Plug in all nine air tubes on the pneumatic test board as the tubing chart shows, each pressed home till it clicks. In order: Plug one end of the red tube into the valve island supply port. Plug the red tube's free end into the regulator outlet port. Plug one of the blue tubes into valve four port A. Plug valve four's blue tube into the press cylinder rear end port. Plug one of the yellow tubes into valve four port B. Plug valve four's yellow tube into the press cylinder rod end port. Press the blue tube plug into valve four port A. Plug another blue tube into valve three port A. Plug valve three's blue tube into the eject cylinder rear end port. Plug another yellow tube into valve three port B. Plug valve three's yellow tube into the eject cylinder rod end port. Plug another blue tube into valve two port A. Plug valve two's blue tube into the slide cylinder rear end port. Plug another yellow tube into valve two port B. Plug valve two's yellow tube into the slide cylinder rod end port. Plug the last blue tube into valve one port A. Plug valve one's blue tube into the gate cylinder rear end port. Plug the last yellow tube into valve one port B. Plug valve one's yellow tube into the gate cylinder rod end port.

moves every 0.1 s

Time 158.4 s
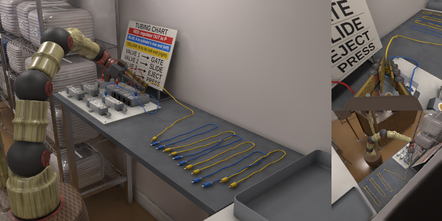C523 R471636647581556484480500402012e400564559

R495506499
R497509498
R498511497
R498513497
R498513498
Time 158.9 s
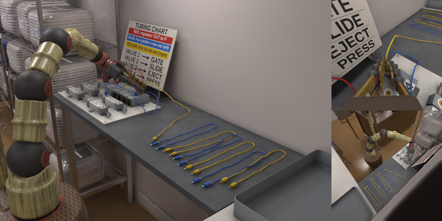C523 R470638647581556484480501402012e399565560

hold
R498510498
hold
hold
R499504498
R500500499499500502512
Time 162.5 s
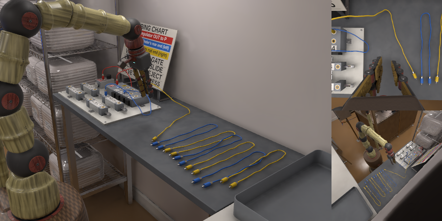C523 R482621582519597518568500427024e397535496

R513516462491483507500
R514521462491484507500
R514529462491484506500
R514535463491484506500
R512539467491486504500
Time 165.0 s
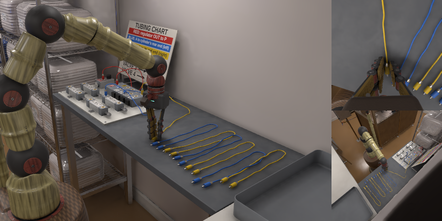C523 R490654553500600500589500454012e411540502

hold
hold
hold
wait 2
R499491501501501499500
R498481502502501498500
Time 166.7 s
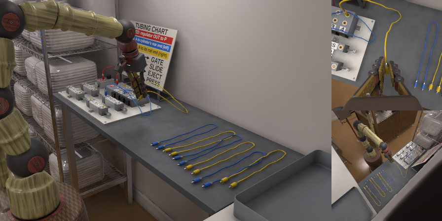C523 R474618580521593530583499445012e387535486

R471481546514503492500
R471482547514503492500
R471484547513503492500
R471486547513503491500
R472494546514504490500
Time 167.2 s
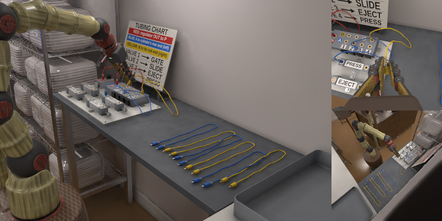C523 R460610604537580547580499439012e385536482

R472506545515504490500
R475523538514503490500
R480536529512502491500
R485545519510501492500
R490545511509501494500
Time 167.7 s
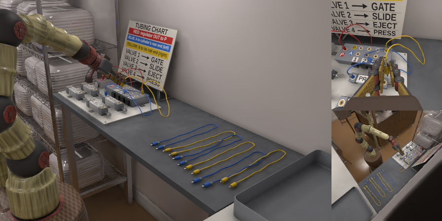C523 R450622622552562559575499434012e388542487

R493538505507501496500
R496526502504501497500
R498514501502500498500
hold
hold
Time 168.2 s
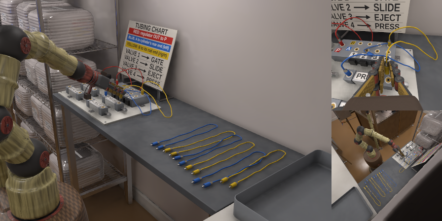C523 R448634624556555562575500433012e389552489

hold
hold
hold
R500503498
R501508497
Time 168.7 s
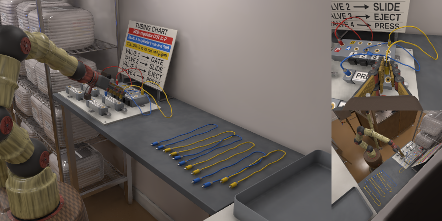C523 R448635624555555562575500433012e389552489

R500509496
R498506495
R496503495
R496503494
R496502494
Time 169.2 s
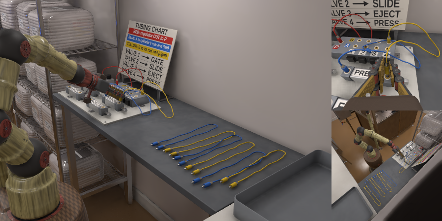C523 R447638623556555563575500433012e389554488

R495501492
R494501491
R494502491
R495502492
R496502494
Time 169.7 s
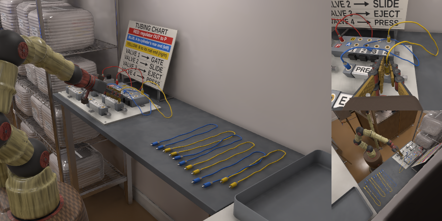C523 R445637620556554563575500433012e388554485

R498505496
R499508497
R500510497
R500511497
R499511497
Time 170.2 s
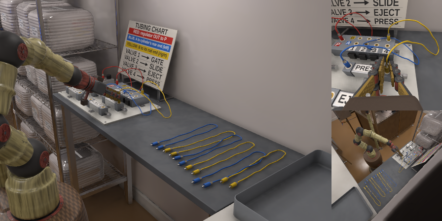C523 R445639620556554563575500434012e388555485

R499510497
hold
hold
R500503498
R500499498498500501512
R500498498
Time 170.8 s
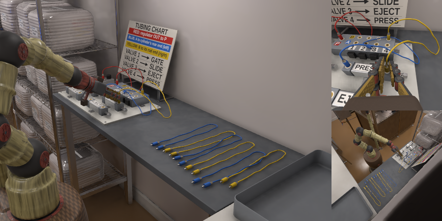C523 R444639620556554563575500433012e388555485

hold
hold
hold
hold
R499497499
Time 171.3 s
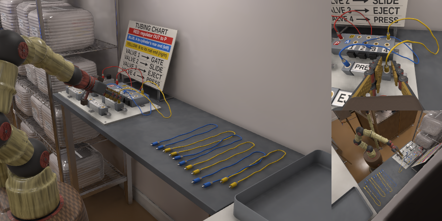C523 R445639619556555562575500433024e388554485

R496492495
R492484491
R488469488499500501500e497491481
R487456489498500501500
R487445495497500503500
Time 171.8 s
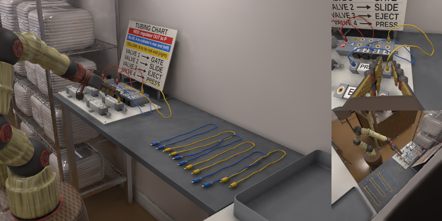C523 R440629616555556562575500434024e387551478

R489444500495499504500
R494448509492495506500
R498458514490490508500
R502474519488487509500
R504488521488486509500
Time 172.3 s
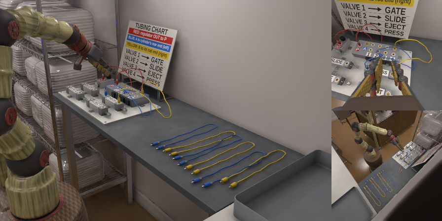C523 R438607620542570558582499442024e387538480

R506498522488485508500
R507501522488484507500
R507502522488484506500
R507503522488484505500
R507504522487484504500
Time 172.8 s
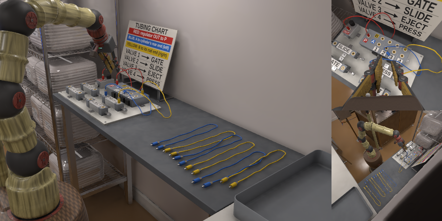C523 R441608632518586548594499466024e393536501

R507504521487484504500
R506507522487485503500
R506510521487485502500
R505514521487485501500
R505518520487485501500
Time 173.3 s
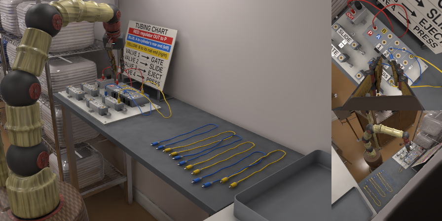C523 R444613643503596529600499493024e404541526

R504524520486485500500
R505529520486485499500
R504535519487485499500
R503536517489486498500
R502529512491489498500
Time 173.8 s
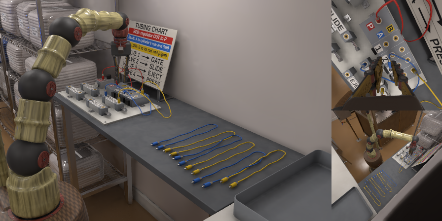C523 R447629654499600505598500519024e412555551

R501519507494493498500
R501508502
R500502499
hold
hold
